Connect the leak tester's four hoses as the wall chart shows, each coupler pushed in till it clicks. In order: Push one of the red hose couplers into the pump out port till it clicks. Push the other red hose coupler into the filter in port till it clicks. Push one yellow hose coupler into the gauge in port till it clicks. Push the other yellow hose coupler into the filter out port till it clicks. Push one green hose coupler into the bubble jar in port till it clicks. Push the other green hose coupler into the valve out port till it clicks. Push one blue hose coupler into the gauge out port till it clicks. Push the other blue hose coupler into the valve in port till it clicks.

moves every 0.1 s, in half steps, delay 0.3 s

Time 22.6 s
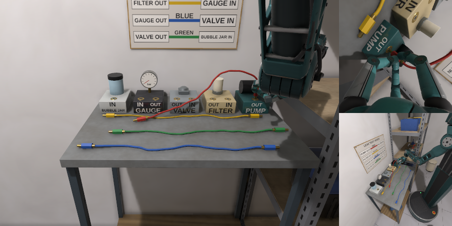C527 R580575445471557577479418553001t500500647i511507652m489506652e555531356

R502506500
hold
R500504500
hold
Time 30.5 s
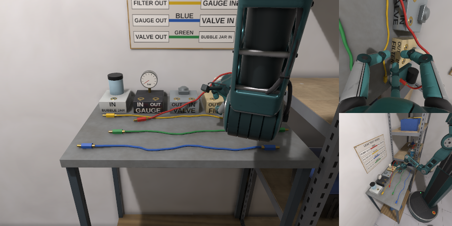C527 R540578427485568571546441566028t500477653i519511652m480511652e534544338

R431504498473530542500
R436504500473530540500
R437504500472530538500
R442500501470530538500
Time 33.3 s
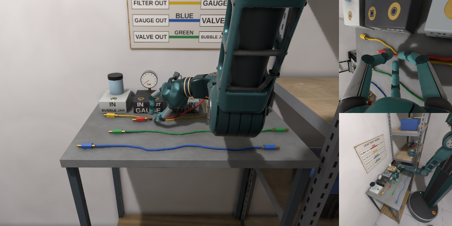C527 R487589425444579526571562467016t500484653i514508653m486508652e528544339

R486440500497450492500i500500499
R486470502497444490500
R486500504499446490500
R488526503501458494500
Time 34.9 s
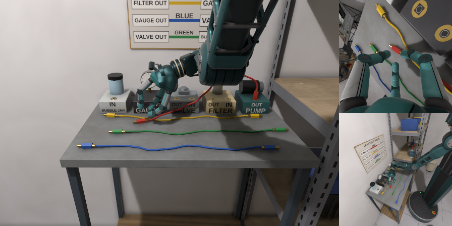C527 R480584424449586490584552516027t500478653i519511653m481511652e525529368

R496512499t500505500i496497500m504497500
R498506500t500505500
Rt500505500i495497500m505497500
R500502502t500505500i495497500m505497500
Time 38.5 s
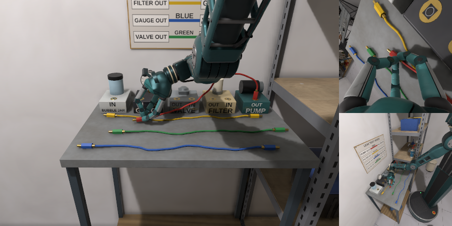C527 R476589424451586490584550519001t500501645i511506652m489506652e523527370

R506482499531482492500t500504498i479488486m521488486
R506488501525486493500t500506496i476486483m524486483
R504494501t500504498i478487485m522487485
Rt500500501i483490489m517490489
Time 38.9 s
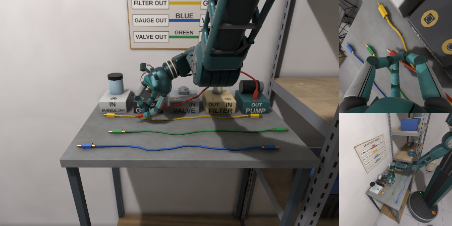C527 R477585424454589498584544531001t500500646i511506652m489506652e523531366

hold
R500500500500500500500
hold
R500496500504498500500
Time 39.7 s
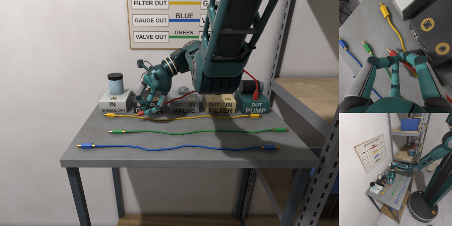C527 R478583424457590506583537541001t500500646i511506652m489506652e522533362

R518488502533484486500
R521490504531482486500
R525490505531482486500
R527490507531482486500
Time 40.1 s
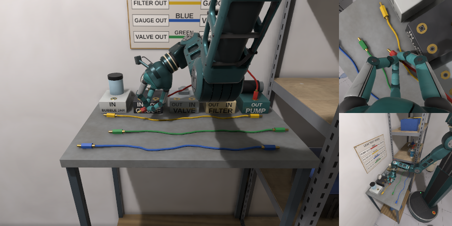C527 R480579425463591519582523553001t500500646i511506652m489506652e522536358

R529492507531482486500
R529492507531482486500
R533492506531480486500
R535490508529480486500
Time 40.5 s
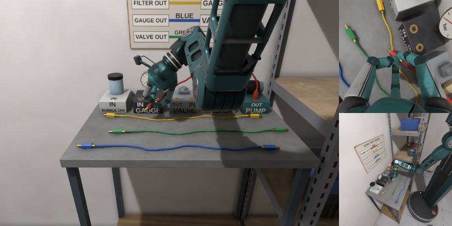C527 R485577427468588535575501566001t500500646i511506652m489506652e523538353

R535492510529478486500
R537492510529478486500
R541492509529478486500
R543492509527478487500
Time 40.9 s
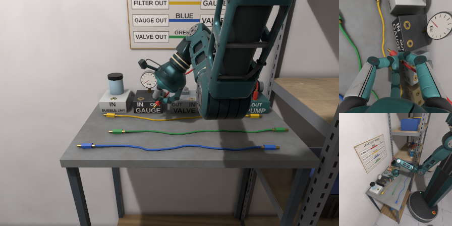C527 R492575429471582550564478574000t500500646i511506652m489506652e524540349

R546490511526478485500
R548490512526478485500
R550492512526476485500
R554492514526476485500
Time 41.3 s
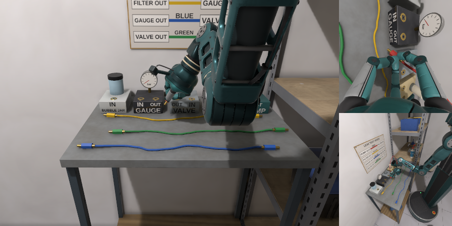C527 R501573431469573561548457576000t500500646i511506652m489506652e526542346

R556490515524476485500
R558490515524474483500
R562490517524474483500t500501499
R566488516524474483500
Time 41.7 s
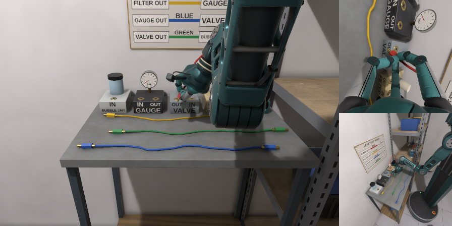C527 R512571434465564569530438573000t500500647i511506652m489506652e529542344

R573488519522474483500
R577488521520474481500t500499501i485491491m515491491
R581490520520474481500t500496502i489494494m511494494
R585492522518472482500
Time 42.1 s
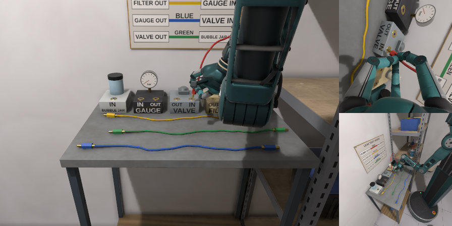C527 R525569437458556572508424564000t500500646i511506652m489506652e534541346

R594498525516470482500t500498501i488493493m512493493
R588506524514472482500t500501500i485492491m515492491
R558514513508482487500t500503498i483490489m517490489
R523512505t500504497i481489487m519489487
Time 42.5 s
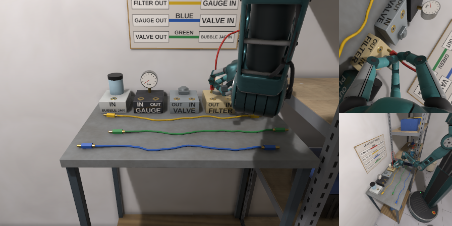C527 R542567441451551570486416552001t500498647i511506652m489506652e542538351

Rt500505497i478488485m521488485
Rt500506496i476486483m524486483
R500500498500500500500t500503499i480488487m520488487
Rt500502499
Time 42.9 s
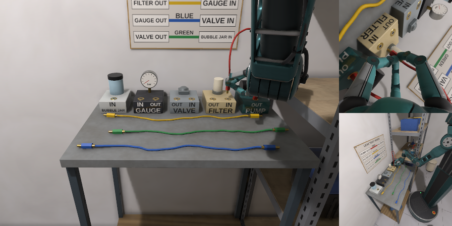C527 R555569445445551566472414543000t500500646i511506652m489506652e549533357

R502498502t500497502i487492492m513492492
R504490501500500502500
R506486501t500497502i488493493m512493493
R506502501498500502500
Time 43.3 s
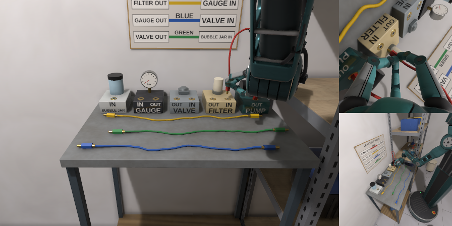C527 R554569444445551566472414543001t500501646i511506652m489506652e549533357

R502518502t500501500i485491491m515491491
R502518502t500503498i482490488m518490488
Rt500503498i481489488m519489488
Rt500498501i487492492m513492492
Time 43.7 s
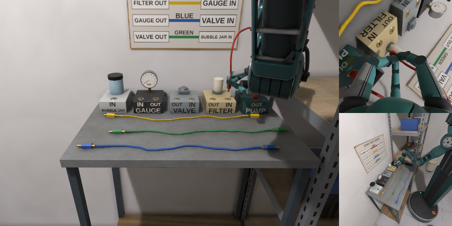C527 R555568445445551566473414543001t500498647i511506652m489506652e550532358

Rt500496502i489493493m511493493
Rt500497502i488493493m512493493
Rt500501500i485491491m515491491
Rt500503498i483490489m517490489
Rt500504497i481489487m519489487
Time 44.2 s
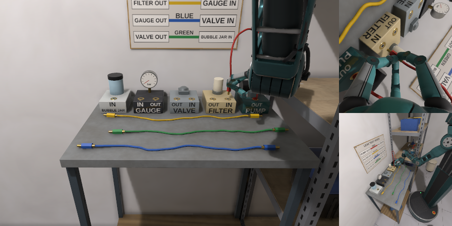C527 R556570445445551566473414544002t500498647i511506652m489506652e550532358

Rt500501500i485491491m515491491
R500492500t500498502i487493493m513493493
R500480498498500498500t500500501i485491491m515491491
R500482500t500498501i489493493m511493493
R500492500
Rt500499500i486492492m514492492
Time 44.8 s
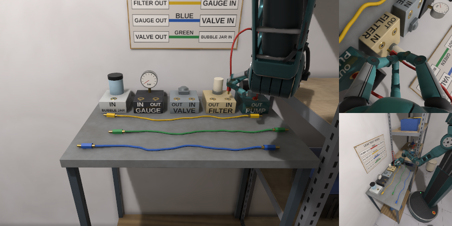C527 R556569445445551566473414544001t500498648i511506652m489506653e550532358

R500500500t500499500i489493493m511493493
Rt500501500i486492492m514492492
Rt500502499i484491490m516491490
Rt500504498i482489488m518489488
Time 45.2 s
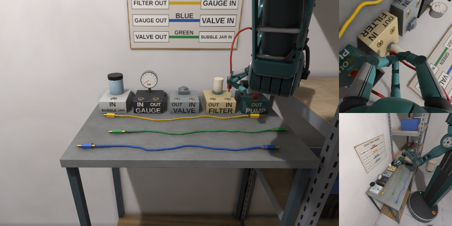C527 R556567445445552565472415545002t500498648i511506652m489506652e550531358

Rt500502498i483490489m517490489
Rt500497501i489493493m511493493
hold
R500496500t500499501i487492492m513492492
R500492500t500502499i484491490m516491490
R500496500502500500500t500505498i482489488m518489488
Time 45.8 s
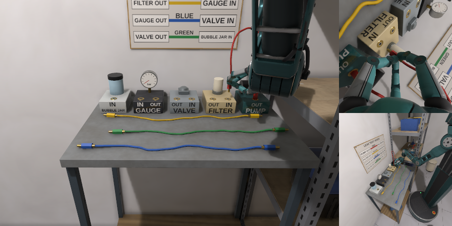C527 R556567445445552565472415544001t500498647i511506652m489506652e550531358

R500500500t500506497i479488486m521488486
Rt500507496i477487484m523487484
Rt500501499i483490489m517490489
Rt500501499
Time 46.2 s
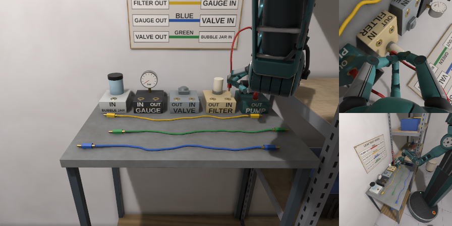C527 R556566445445552566472415544001t500499647i511506652m489506652e550532358

hold
Rt500499500i485491491m515491491
R500496500500498500500t500497502i489493494m511493494
R500502500t500498501i487493493m513493493
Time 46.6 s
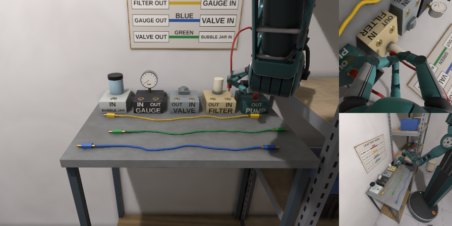C527 R556566445445552566472415544001t500499647i511506652m489506652e550532358

R500518500t500501500i485491491m515491491
R500524500t500503498i483490489m517490489
Rt500505497i480489487m520489487
Rt500506496i478487485m522487485
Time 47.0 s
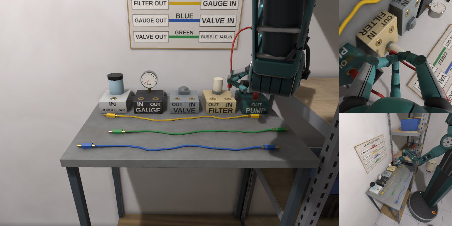C527 R556566445445552565472415544002t500497648i511506652m489506653e550531358

Rt500507496i476486483m524486483
Rt500503499i481489487m520489487
Rt500497502i487492492m513492492
Rt500499500i483490489m517490489
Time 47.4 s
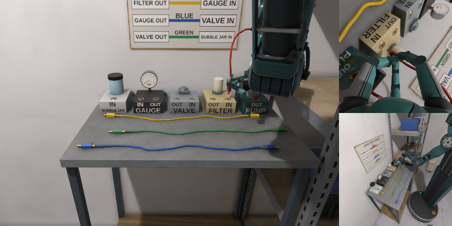C527 R556569445444552565472414543001t500500646i511506652m489506653e550532358

Rt500501499
Rt500499501i486492492m514492492
Rt500501500i484491490m516491490
Rt500502499i482489488m518489488
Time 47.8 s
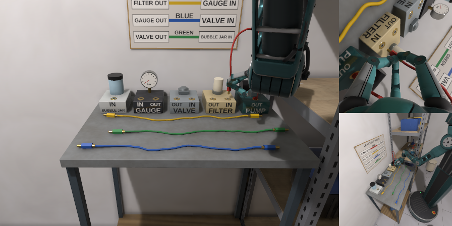C527 R556569445445552565472415544001t500499647i511506652m489506653e550532358

Rt500501499i484491490m516491490
R500494500t500498501i487493493m513493493
R500484500498500500500t500499500i485491491m515491491
R500488500t500498501i487493492m513493492
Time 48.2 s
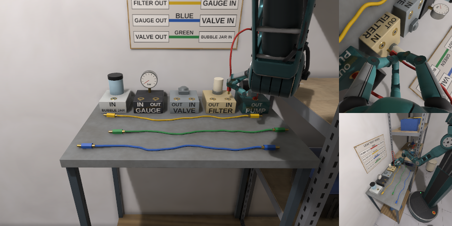C527 R556569445445552565472415544001t500499647i511506652m489506653e550532358

R500508500498502500500t500501500i485491491m515491491
R500518500t500503498i482490488m518490488
R500512500498500500500t500505497i480488486m520488486
R500502500t500506496i478487484m522487484
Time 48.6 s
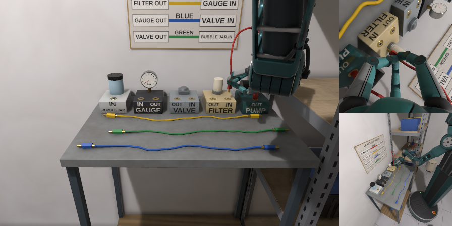C527 R556568445445552565472415544001t500498647i511506653m489506653e551531359

Ri476486483m524486483
R500500500t500501500i481489488m519489488
Ri482489488
R500496500t500496502i488493493m512493493
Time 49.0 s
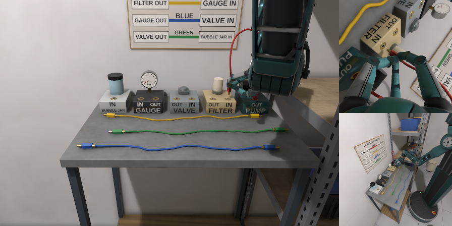C527 R556570445445553565472415545001t500501646i511506652m489506652e550531359

R500486498502500502500t500497501i487493492m513492492
R500484498t500499500i486492491m514492491
R500500498t500499501i487492492m513492492
R500516500502500500500t500501500i485491490m516491490
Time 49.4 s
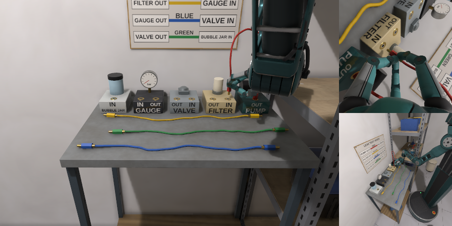C527 R556569445445553565472415545001t500499647i511506652m489506653e550531359

Rt500503499i482489488m518489488
Rt500505497i479488486m521488486
Rt500506496i477487484m523487484
Rt500501499i483490489m517490489
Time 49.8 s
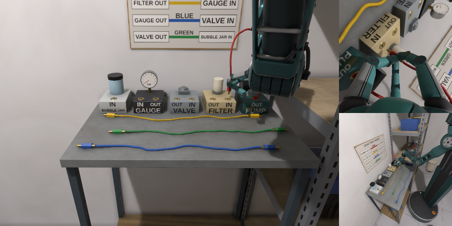C527 R556570445445551565473414544001t500499647i511506652m489506653e550532358

hold
R500496500t500498501i485491491m515491491
R500484500t500497502i488493493m513493493
R500484500t500499501i485491491m515491491
R500500500t500502499i483490489m517490489
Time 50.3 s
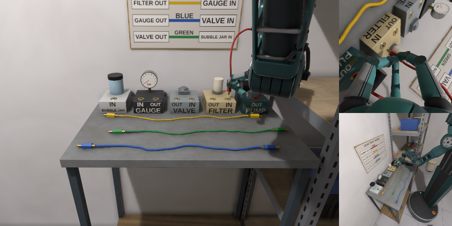C527 R556570445445551566473414544001t500500646i511506652m489506653e550532358

Rt500504498i481489487m520489487
Rt500505497i478487485m522487485
Rt500506496i477487483m523487483
Rt500501500i483490489m517490489
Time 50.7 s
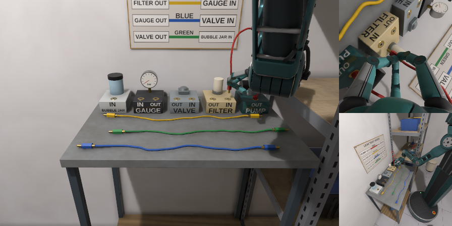C527 R556569445445551566473414544001t500499647i511506652m489506653e550532358

R500504498
R500510496
R501516494
R501516494
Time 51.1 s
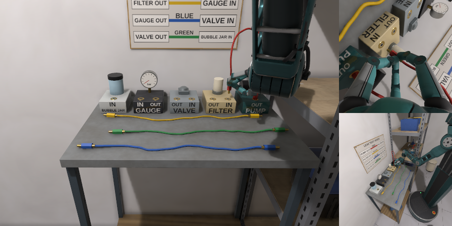C527 R556569445445551566473414544001t500500646i511506652m489506653e550532358

R501516496
R500514498
R500510502
R499508504
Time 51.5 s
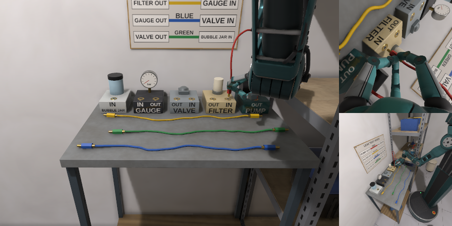C527 R556572444445551566473414544001t500500647i511506652m489506653e550532357

R499504506
R499504506
R499504506
R499504506
